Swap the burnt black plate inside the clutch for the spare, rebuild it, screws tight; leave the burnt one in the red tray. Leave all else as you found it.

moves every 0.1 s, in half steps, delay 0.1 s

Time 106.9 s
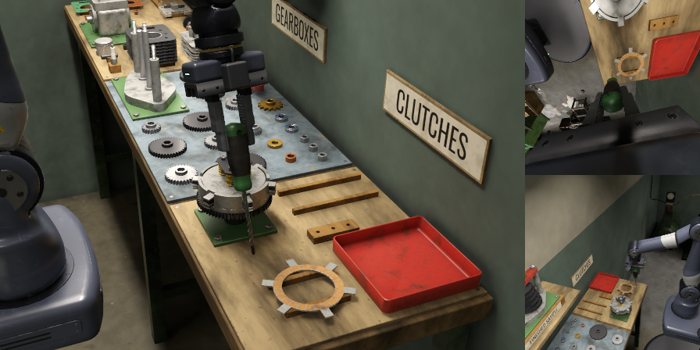C530 R492618472516595473587500550031e417526453

R505594450468514484500
R502580464477508490500
R501564482489504496500
R492550509506502501500
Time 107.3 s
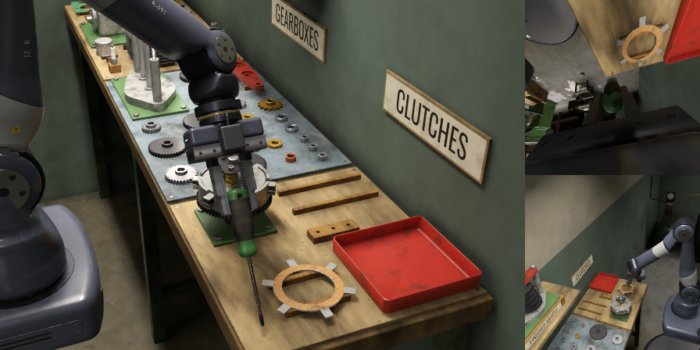C530 R493641459522582448592500538031e432529462

R485540530519500507500
R483538538525500510505
R485540538527500511500
R486542534527500511500
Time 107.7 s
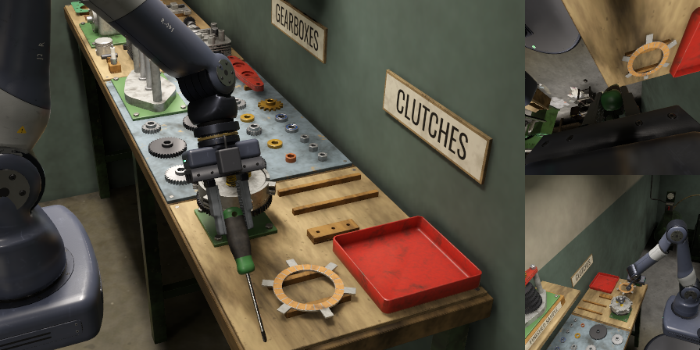C530 R492649463519586453593500537032e437531466

R487542528525500510500
R488542524523500510500
R490542523523500510500
R490542521523500508500
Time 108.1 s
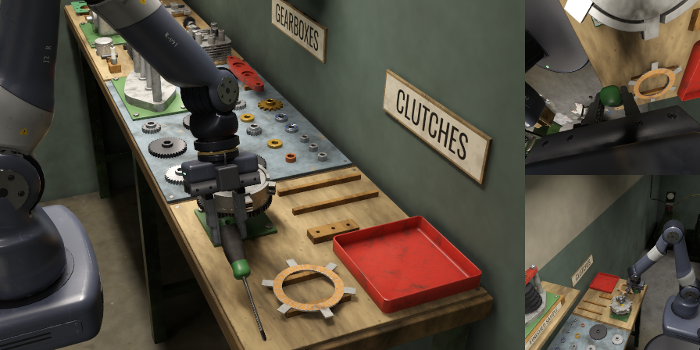C530 R488659471512595471593500537032e442533467

R491540517521500508500
R492536513519500507500
R494534511519500507500
R496534510517500507500
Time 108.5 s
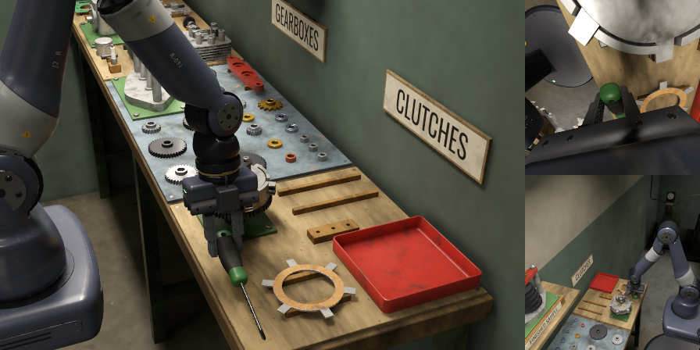C530 R487668475506599485593500537032e448536467

R497530508515500507500
R497526506513500506500
R497522504513500504500
R498514502
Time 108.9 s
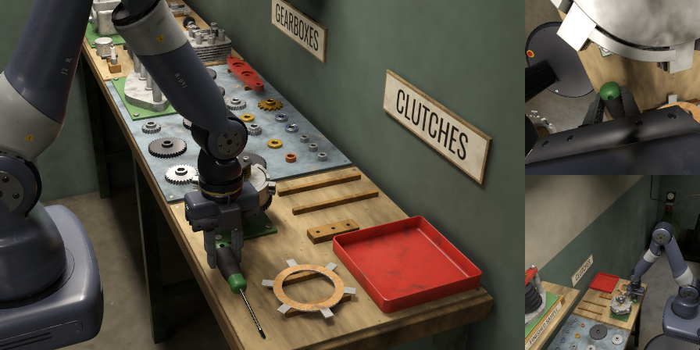C530 R486675476501600496593500537032e455539467

hold
hold
R500500500
hold
hold
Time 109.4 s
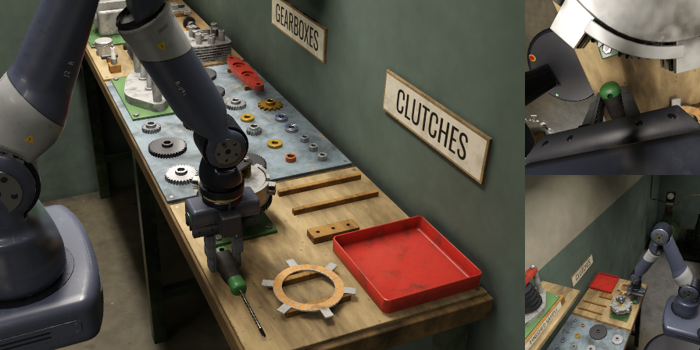C530 R486676477501600500593500537032e456540466

hold
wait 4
R500500500500500500515
hold
hold
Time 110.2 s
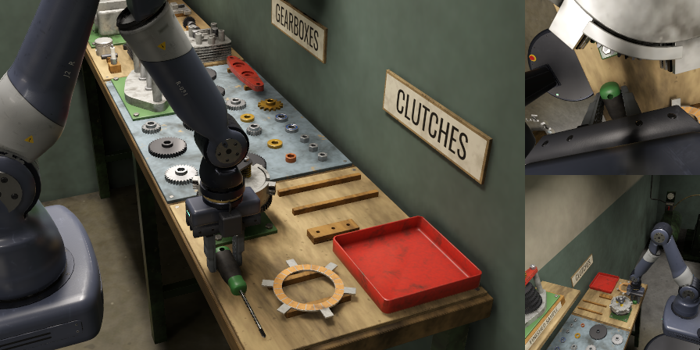C530 R486677477500600500593500537034e456540467

hold
R498498498
hold
hold
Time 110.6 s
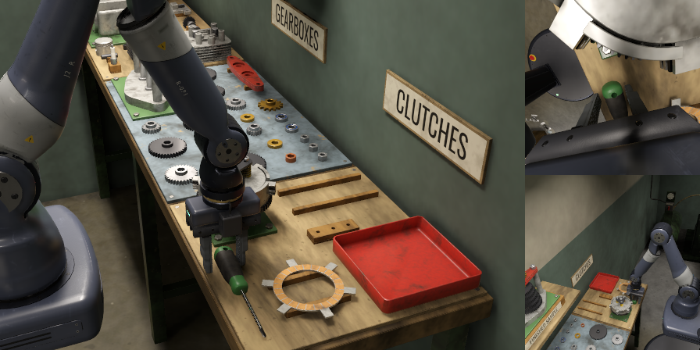C530 R486676477500600500593500537047e456540466

R500496500
R498482500
R498466500
R498460500
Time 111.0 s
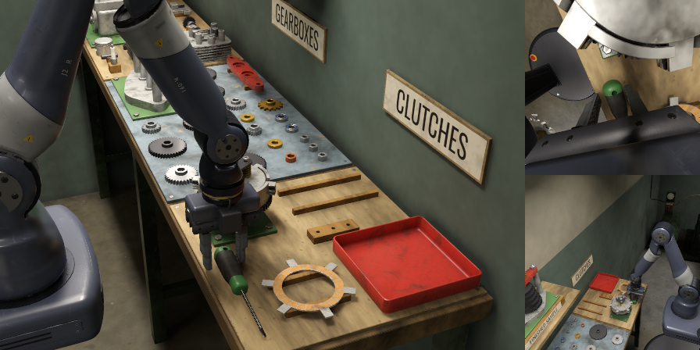C530 R486674477500600500593500537047e455539466

R500458500500502500500
R500452500500506500500
R502440502500514500481
R502418511500528500500
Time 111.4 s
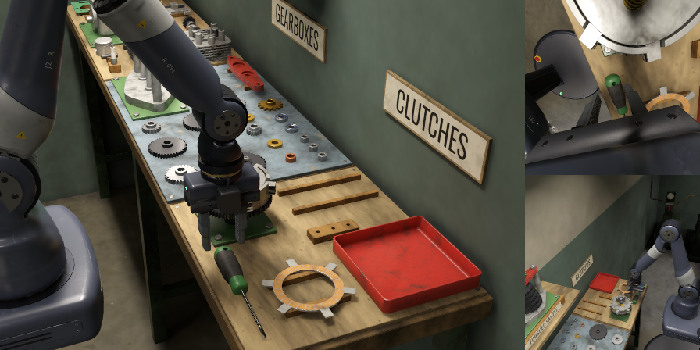C530 R486664477500600500594500534047e446534463

R503402521500544500500
R505402539500562500500
R508412558500578502500
R511438575500588502500
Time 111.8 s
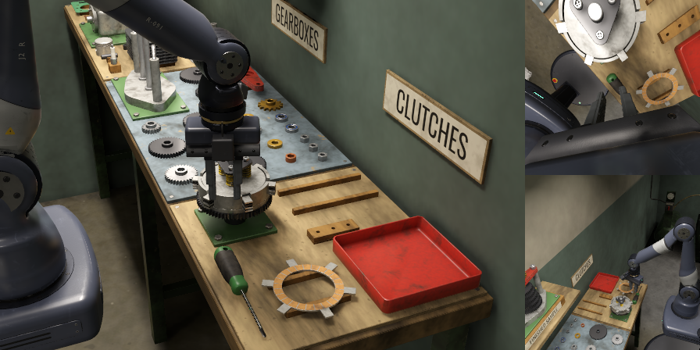C530 R487643484500600500600500496028e431529459

R512466585500590500500
R511488589500590500500
R512498585500588500500
R510508569500580498500
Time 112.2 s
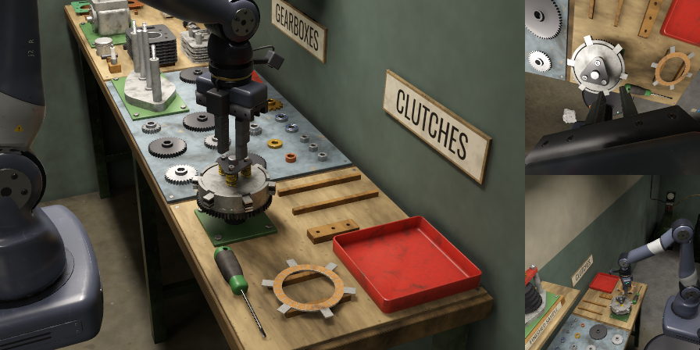C530 R489636502500600500576500435028e431529463

R506514548500568498500
R502520525502546500500
R501520506502526500500
R500512498500512500500
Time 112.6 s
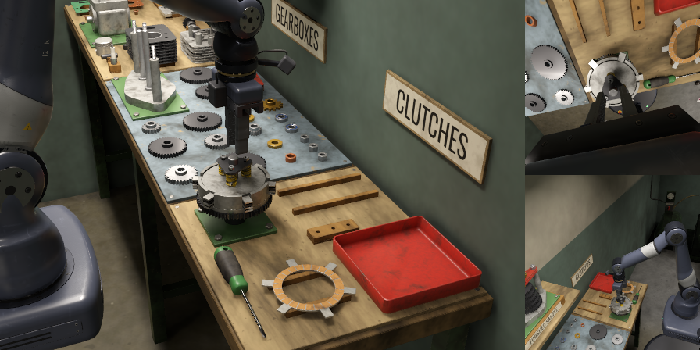C530 R490640511500600500541500409028e436532470

R498504498
hold
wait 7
R501498496
hold
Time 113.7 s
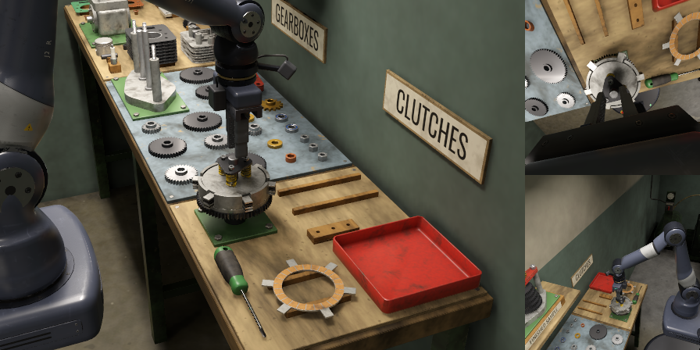C530 R490641511500600500538500408028e437532471

hold
hold
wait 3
R498518500502502498500
R498534500
